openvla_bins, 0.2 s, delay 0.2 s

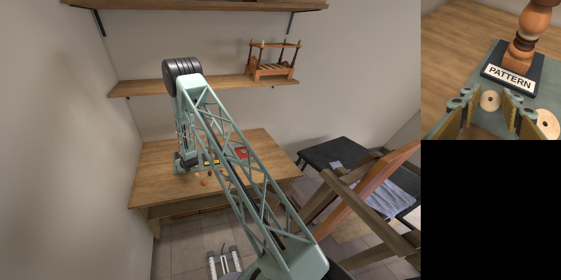R -228 200 1141, -32 24 92, 87 -31 38, 42. Base. Camera 934, 0 -78 -63

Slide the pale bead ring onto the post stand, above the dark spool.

143 99 112 128 132 130 47 128 128 128
